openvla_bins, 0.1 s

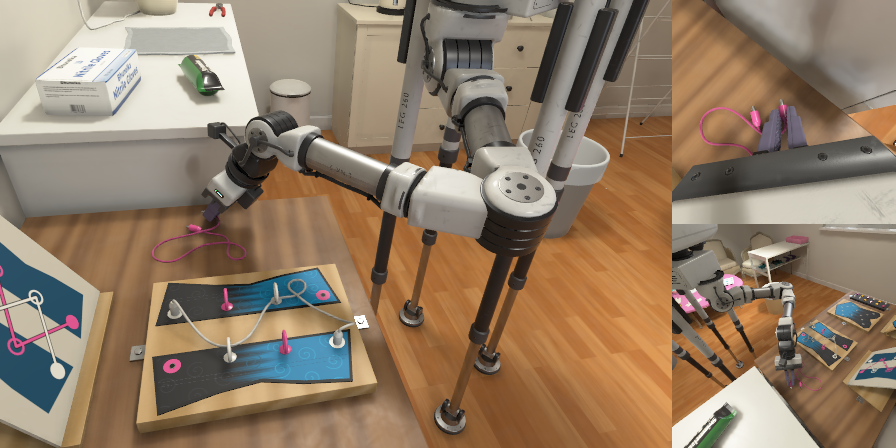R -225 -24 846, -58 50 64, 40 -51 76, 10. Base. Camera 505, 6 -81 -58

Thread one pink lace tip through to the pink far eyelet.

137 127 119 128 124 125 0 128 128 128
